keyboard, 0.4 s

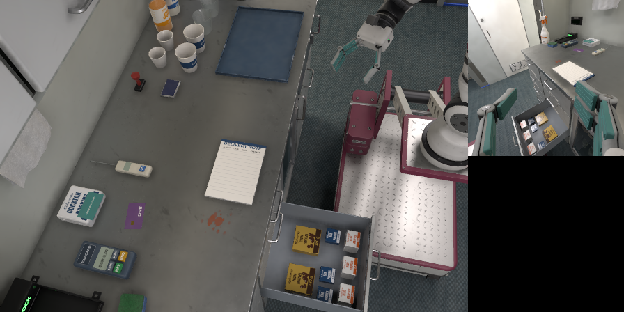R 238 888 782, -60 39 -70, -71 13 69, 91. Camera 2047, -9 86 51, 99 10 0

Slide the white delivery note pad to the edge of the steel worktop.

> a78 f37 s43 i13 e2 l3 x31
